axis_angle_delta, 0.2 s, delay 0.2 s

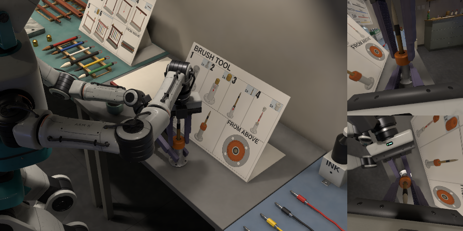R 505 -219 95, 0 0 -100, 98 -21 0, 40. L 507 -226 36, 25 -91 -34, -96 -27 0, 29. Camera 51 -1197 1075, 32 71 -63, 91 -41 0

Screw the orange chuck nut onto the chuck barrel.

right position: 0.1 0.0 0.0; rotation: -0.01 0.00 -1.00 4.1; gripper: 2.8
left position: 0.0 0.0 0.0; rotation: -0.03 -0.25 0.97 0.6; gripper: 0.0
